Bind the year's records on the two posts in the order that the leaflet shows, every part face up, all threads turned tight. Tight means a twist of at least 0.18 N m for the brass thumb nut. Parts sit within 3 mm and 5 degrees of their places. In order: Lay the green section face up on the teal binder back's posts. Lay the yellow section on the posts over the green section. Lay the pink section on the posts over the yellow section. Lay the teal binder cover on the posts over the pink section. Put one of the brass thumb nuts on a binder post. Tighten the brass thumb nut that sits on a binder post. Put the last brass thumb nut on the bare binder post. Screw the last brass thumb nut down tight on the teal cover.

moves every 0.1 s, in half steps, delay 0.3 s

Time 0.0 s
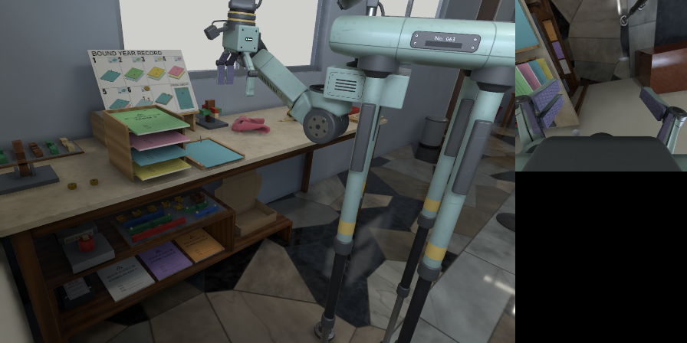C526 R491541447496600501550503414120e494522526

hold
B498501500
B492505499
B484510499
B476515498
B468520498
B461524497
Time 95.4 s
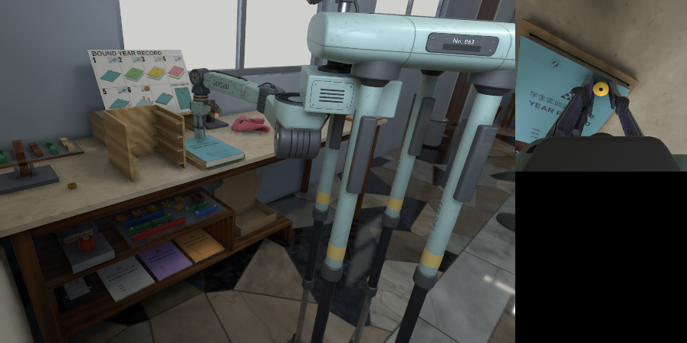C526 R445619590500600500544500590023e517566536

R502502501500606500500
R502502501500606500500e502500501
R502502501500600500500
R502502501500584500500
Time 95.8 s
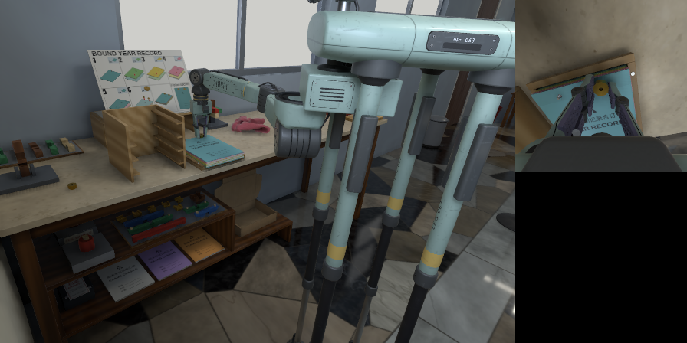C526 R445619590500600500594500534023e518566536

R502502501500568500500
R502502501500554500500e499496502
R502502501500538500500
R502502501500520500500
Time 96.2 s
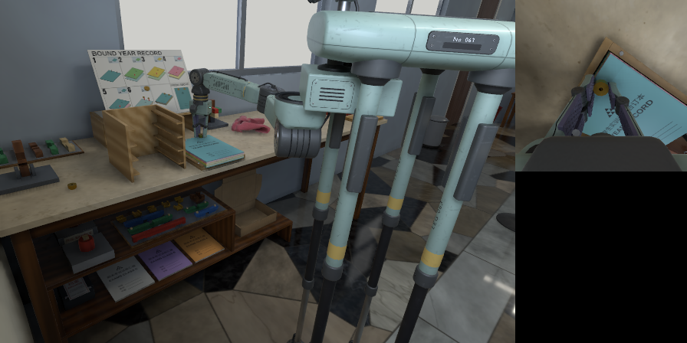C526 R445619590500600500596501472023e518566536

hold
hold
R502502501498502499513
hold
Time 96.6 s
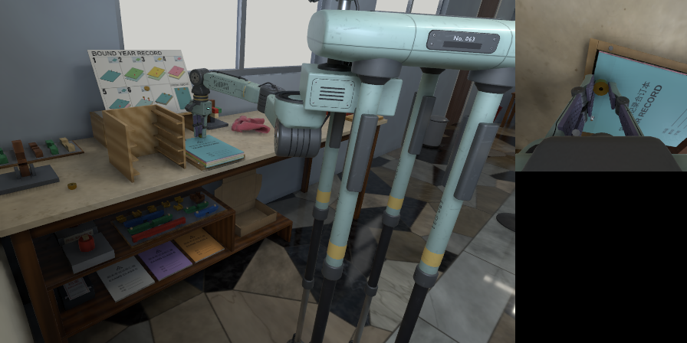C526 R445619590499600500582501443023e518566536

hold
hold
hold
hold
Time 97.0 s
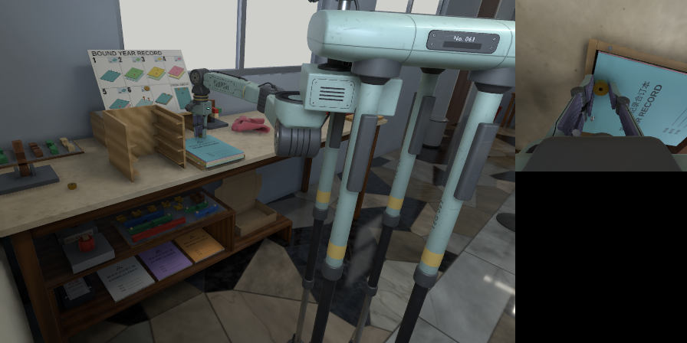C526 R445619590500600500581500442027e518566536

R500496500
R500480500
R500458500502500501504
R498428499503498503500
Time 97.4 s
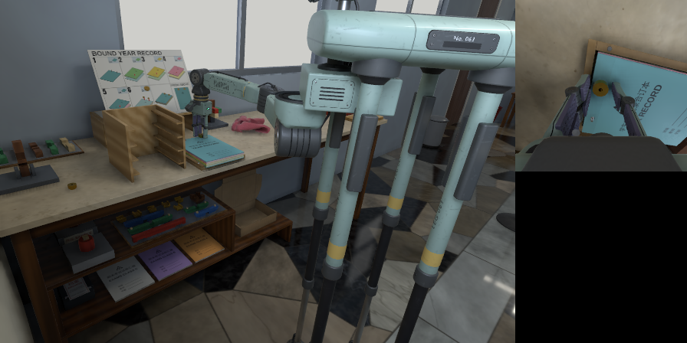C526 R445619590500600500581500442036e518566536

R500406500506492507500
R499392502513484512500e529450497
R499386502517478517500e543444496
R497386501518476520500
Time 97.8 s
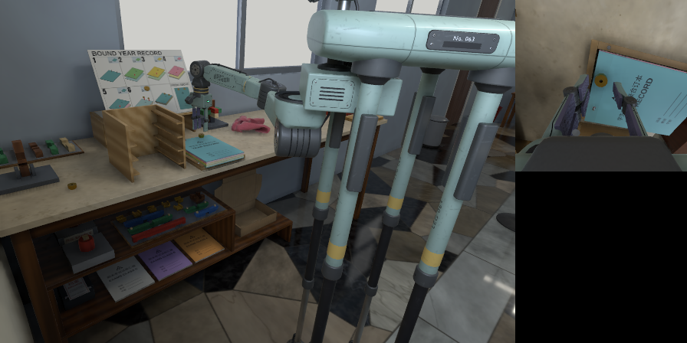C526 R445608590498600501582502442040e518562536

R498388499518474520500
R490396492520474521500
R480404479520474519500e538466491
R462430455521476517500
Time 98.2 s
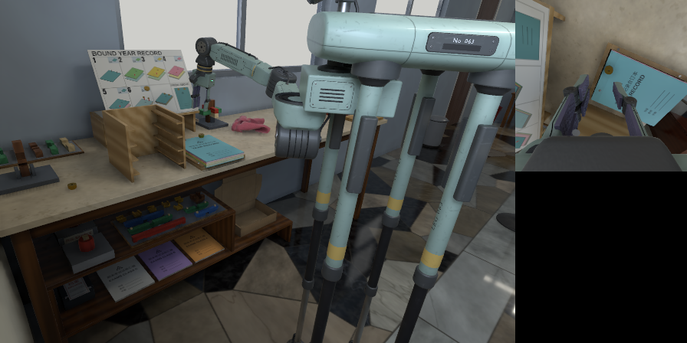C526 R445584590485598512588519457040e525552535

R446452431522476515500
R435476416523478513500
R430490412522480511500
R429496409520480510500e494496500
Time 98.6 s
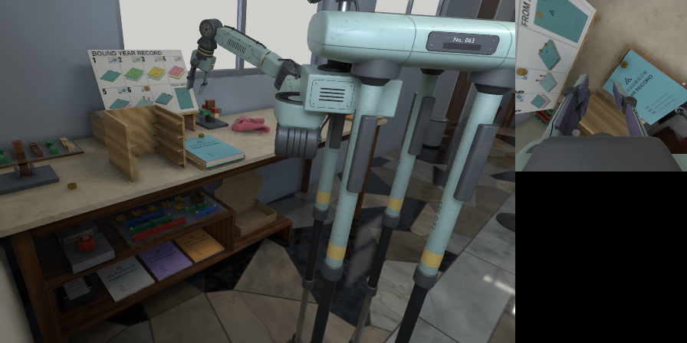C526 R439567583469592522591536478040e533545534

R430496412520480508500e488490497
R431494410520482508500e479492498
R430496412518482509500e473492498
R429496409517480507500
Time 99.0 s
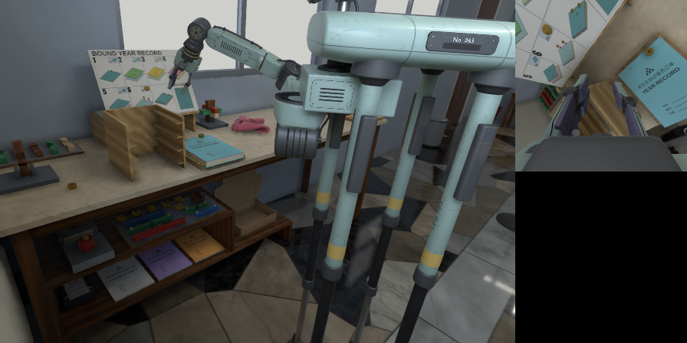C526 R425564565458585531590544498040e534546534

R429496409516480504500
R430498407514480502500
R432500410512480498500e439480486
R431500408509480495500e428476480
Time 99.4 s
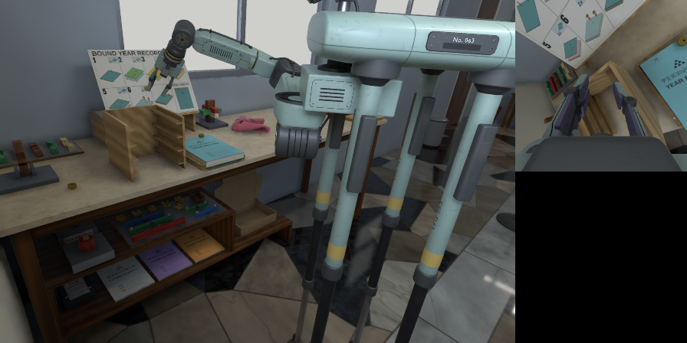C526 R410563546450578536586548517040e528543533

R431500408506480491500e419478476
R432502410503480486500e410488472
R431502408502480484500e397506467
R433504409501482481500e393510459
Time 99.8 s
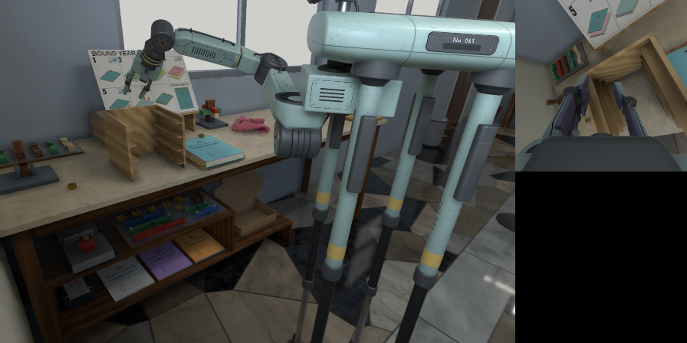C526 R396563527446577535584544532040e515539530

R433506409500482478500e396498448
R433504409500480478500e399488436
R433504409498480478500e401490426
R431504408498480478500e401494415
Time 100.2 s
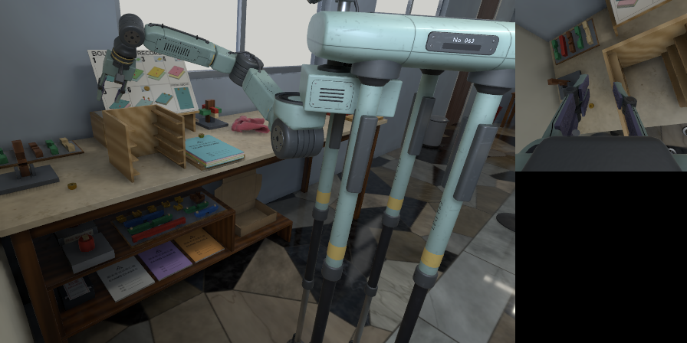C526 R382564508452583529584533544040e494539523

R433510409498480478500e404498406
R442526419497478475500
R451546433495476474500
R470570458493474475500
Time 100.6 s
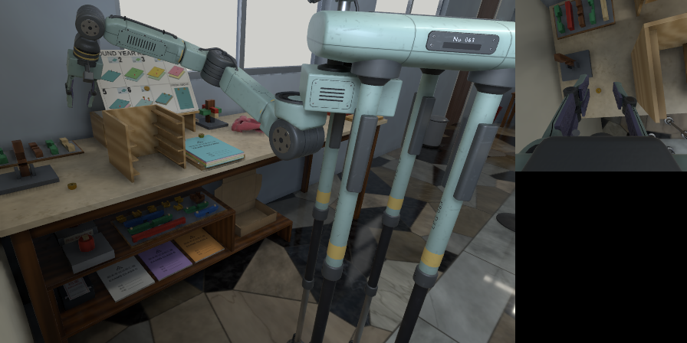C526 R369565491462590523581521554040e473537508

R486588477491474475500e465540464
R497600492489474474500e471544475
R499602497488474476500e473546476
R500604500488476476500
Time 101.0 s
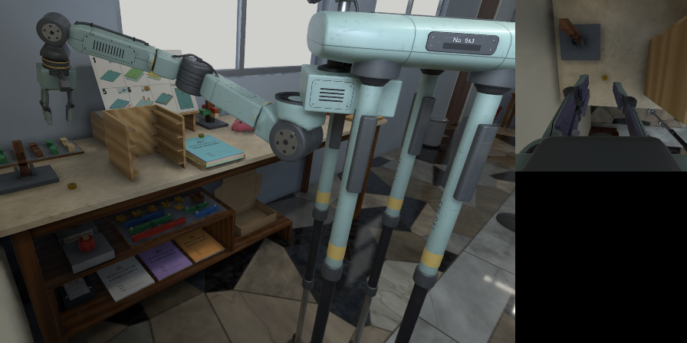C526 R359576476479597513572507569040e457542490

R500596500491478479500
R501574498494486487500
R503552499498494495500
R502524501
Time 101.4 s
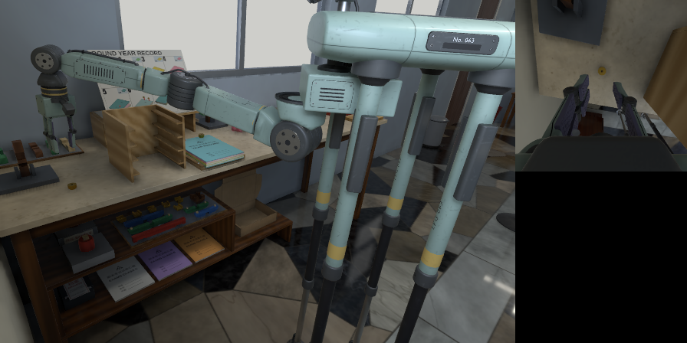C526 R359597475495600502559501581040e451552484

R499508502500500500500
hold
hold
R500514500
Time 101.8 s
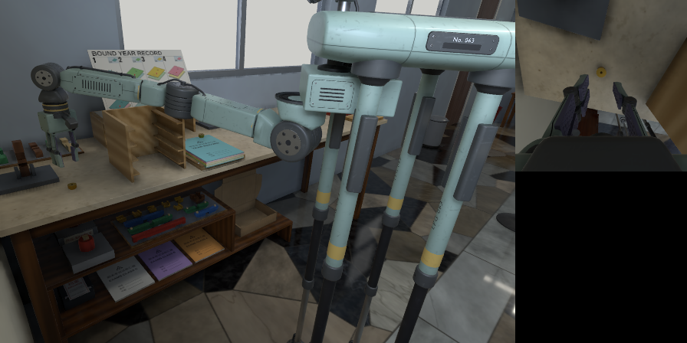C526 R359607475500600500555500583040e449558482

R502530501500500500496
R502554501
R500566500e505530515
R500572500e502530512
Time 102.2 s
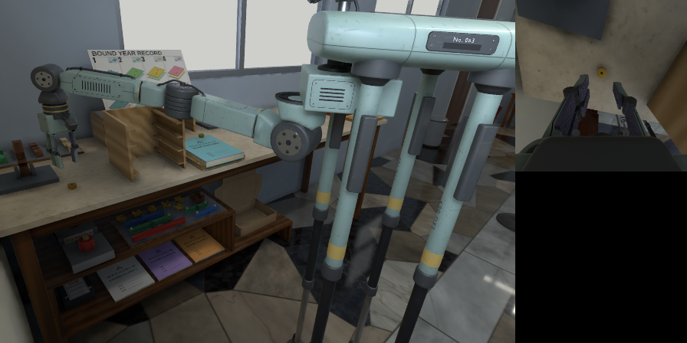C526 R359609475500600500555500583040e448559482

R499564502
R500550500
R500536500
R500518500
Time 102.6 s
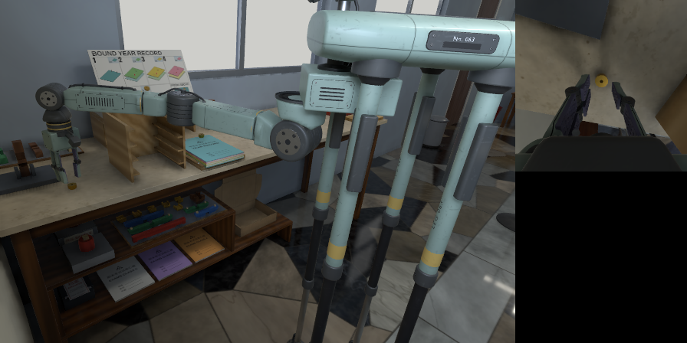C526 R359622475500600500555500583036e449565484

hold
hold
R500500500500500500476
hold
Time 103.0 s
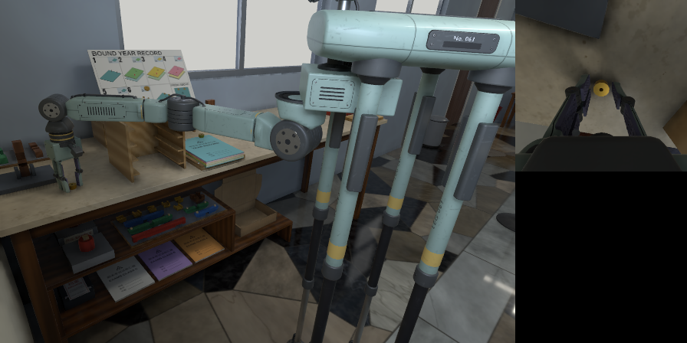C526 R359629475500600500555500583036e449569485

hold
hold
hold
hold
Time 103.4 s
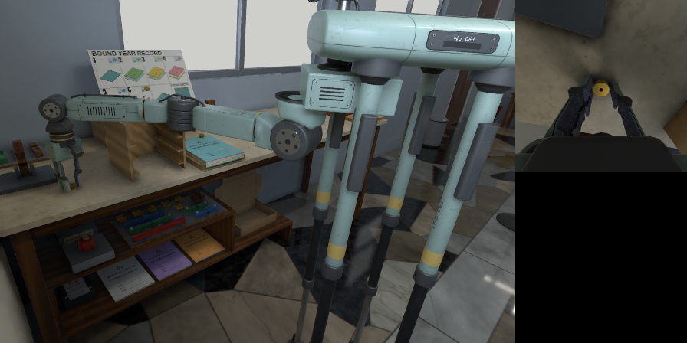C526 R359629475500600500555500583026e449569485

hold
hold
R500480500
R500458500
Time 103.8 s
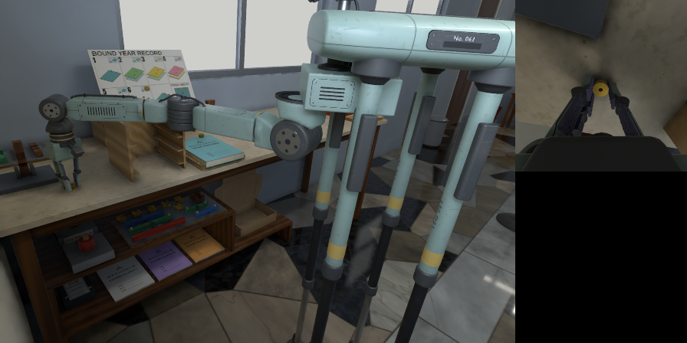C526 R359629475500600500555500583023e449569485

R500426500
R500406500
R500390500503496503500e505442493
R500386500507492509500e509434504
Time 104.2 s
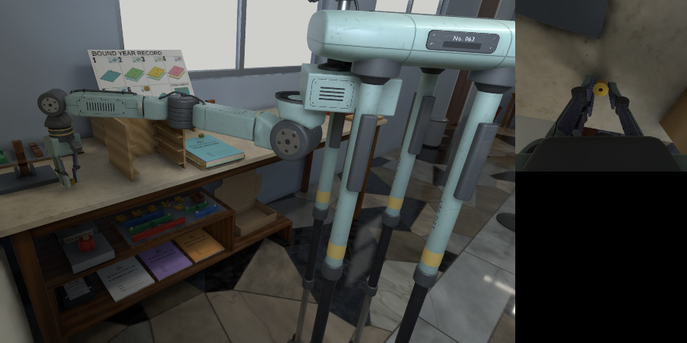C526 R359623475500600500555500583023e449567485

R499386502511488515500e519436516
R499388502514484519500e523440522
R499388502518480520500e528440522
R500386504517480522500e530438521
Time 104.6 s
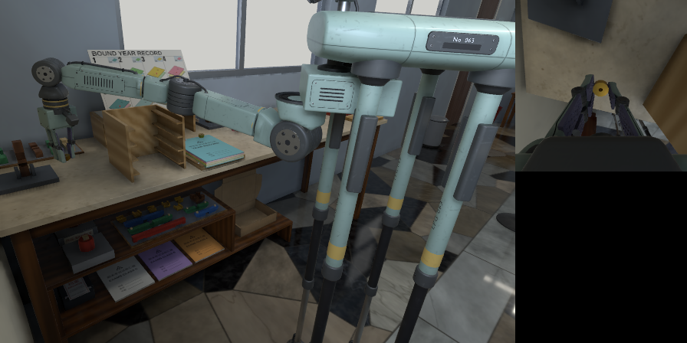C526 R359600475495600503552500585023e450556484

R509394516519480523500
R520408532519480523500
R537434558522478522500
R552460579523480518500
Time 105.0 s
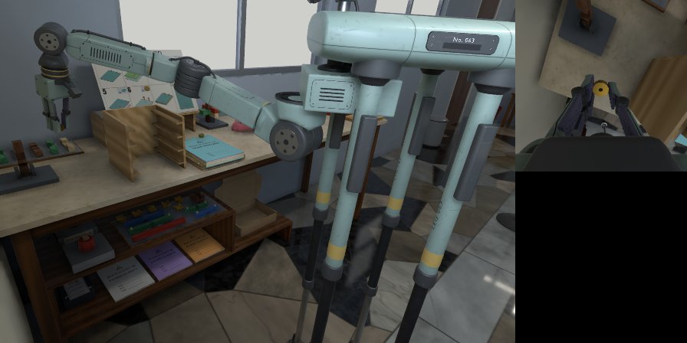C526 R359577476479597513540496592023e456543489

R562480592522482515500e586508597
R564490593520482515500
R562496594519484512500
R563496594519484512500
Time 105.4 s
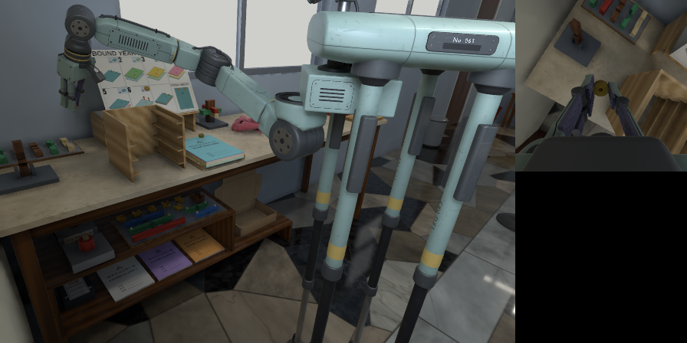C526 R368565489462589524528486595023e469536503

R564496593518484509500e601510560
R565498595517484507500e602512552
R562498592512484503500e593516542
R563500590510484497500e585522534
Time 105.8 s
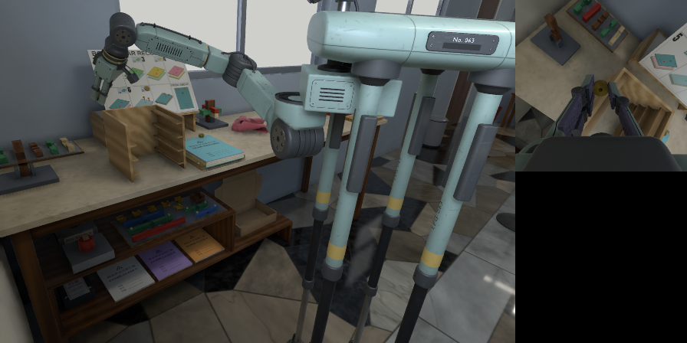C526 R381563508450581531518474595023e489540521

R565500591509484495500e579522528
R566502593506482491500e574520521
R566502593503482486500e561514514
R564504593501484481500e546510508
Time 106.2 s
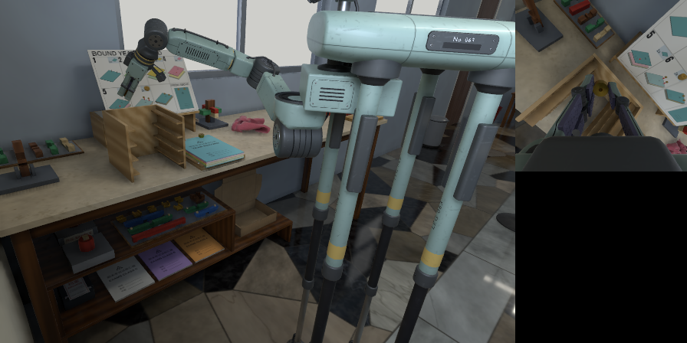C526 R394563528445577532507466594023e509543530

R566504593500484478500e533504504
R568506594499484476500e523500503
R567506591499484476500e513496501
R564508588500484474500e503494499
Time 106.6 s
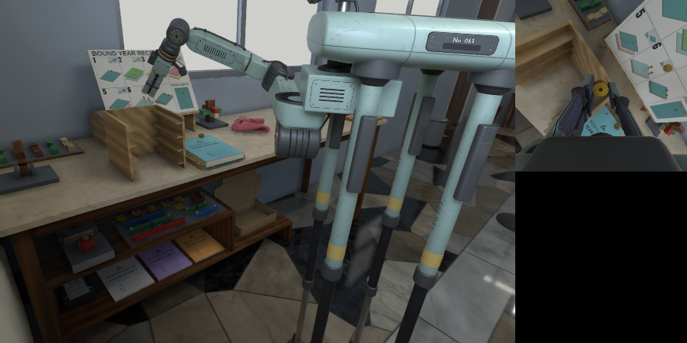C526 R408564547450582527491465593023e522547534

R562520583498482473500e492496499
R555538574495480470500e482496497
R539562552493480469500e471498497
R526582532493478469500e463510500
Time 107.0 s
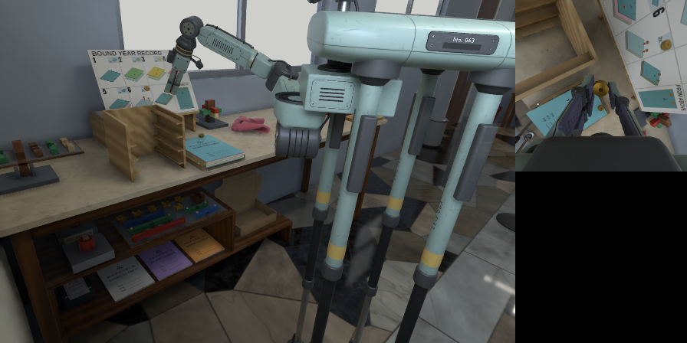C526 R422565567462591520474469591023e526546534

R512598513490478470500e459530501
R505608504489478470500e451540500
R501610498490480472500e449540499
R501598498492482477500e458538498
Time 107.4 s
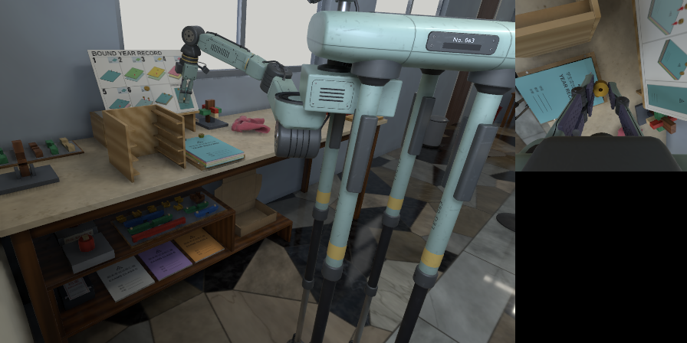C526 R430579576480598510454482587023e520547534

R501576498495488485500e475532498
R500552500e490522503
R500526500499500497500
hold
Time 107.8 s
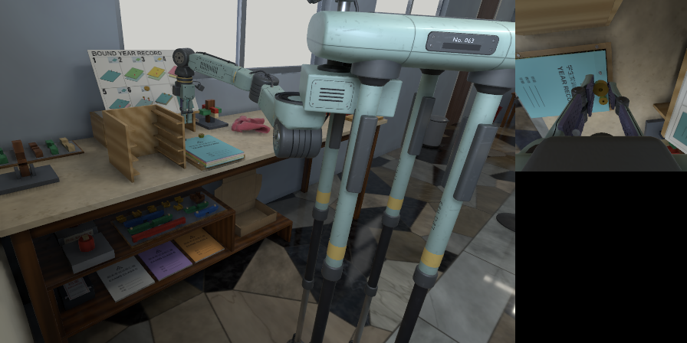C526 R430601576498600500441499580023e510555534

R499498497500500500500
R500498500
R499500502
R499514504
